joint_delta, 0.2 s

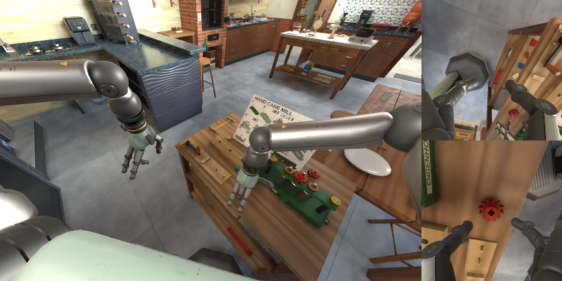R joints 100 18 -117 110 -64 0 18, 445 -62 74, 0 1 -100, -95 31 0, 62, tips 0 -40 145, 23 103 129, 0 39 147, -23 101 131. L joints 134 62 -127 128 -80 16 -49, 417 318 235, 1 -1 -100, 94 -35 2, 41, tips 0 31 144, 23 -102 129, 0 -29 146, -23 -102 129. Torso joints 748. Base. Camera 133 19 676, 68 15 -72, 22 -98 0

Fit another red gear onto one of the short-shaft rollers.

R488491470485534484320499t500500500i500500500m500500500r500503497 L500500500499500500499501t500501500i500501501m500500500r500501500 B500500500
